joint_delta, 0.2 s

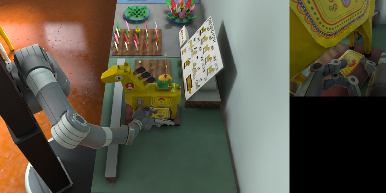R joints 95 87 36 108 56 36 -71, 517 -235 57, 86 38 -35, 23 -89 -39, 44, tips 0 15 157, 30 126 156, 0 82 176, -30 -25 119. Torso joints 824. Base. Camera -23 -949 1266, 35 52 -78, 82 -57 -1

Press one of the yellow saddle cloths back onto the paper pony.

R494501498495498503508499t500500500i500502497m500497503r500500499
